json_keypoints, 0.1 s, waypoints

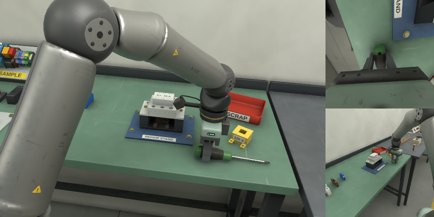R 451 -319 15, 0 0 -100, 100 -2 0, 32. Camera -161 -262 535, 84 9 -54, 14 -99 4
{"arm": {"points": [451.0, -319.2, 134.6, 425.4, -318.0, 14.6, 477.5, -319.3, 14.7]}}

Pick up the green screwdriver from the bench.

{"arm": {"points": [447.8, -313.8, 155.6, 426.4, -313.6, 35.7, 468.5, -314.5, 35.6]}}
